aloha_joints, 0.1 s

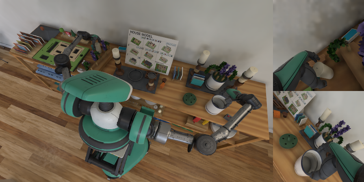R joints 143 93 -114 66 108 -78 -46, 454 -638 966, 1 0 -100, 94 33 1, 75, tips 15 2 124, 24 92 126, 6 92 125, -10 40 66, -22 39 60. L joints 111 54 -110 49 107 -47 -8, 695 486 880, 1 0 -100, -100 -1 -1, 72, tips 15 -3 125, 24 -91 126, 6 -90 126, -10 -40 66, -21 -39 59. Torso joints 173. Base. Camera -127 -265 1815, 45 20 -87, 37 -93 -2
[1.943, 0.936, -1.916, 0.863, 1.869, -0.814, -0.132, 0.75, 0.015, -0.003, 0.125, 0.024, -0.091, 0.126, 0.006, -0.090, 0.126, -0.010, -0.040, 0.066, -0.021, -0.039, 0.059, 2.491, 1.616, -1.982, 1.148, 1.892, -1.365, -0.809, 0.78, 0.015, 0.002, 0.124, 0.024, 0.092, 0.126, 0.006, 0.092, 0.125, -0.010, 0.040, 0.066, -0.022, 0.039, 0.060, 0.173, 0.000, 0.000, 0.000]

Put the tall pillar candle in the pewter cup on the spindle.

[1.931, 0.937, -1.914, 0.865, 1.868, -0.802, -0.131, 0.75, 0.015, -0.003, 0.125, 0.024, -0.091, 0.126, 0.006, -0.090, 0.126, -0.010, -0.040, 0.066, -0.022, -0.039, 0.059, 2.491, 1.616, -1.982, 1.148, 1.892, -1.366, -0.809, 0.78, 0.015, 0.002, 0.124, 0.024, 0.092, 0.126, 0.006, 0.093, 0.125, -0.010, 0.040, 0.066, -0.021, 0.039, 0.060, 0.173, 0.000, 0.000, 0.000]
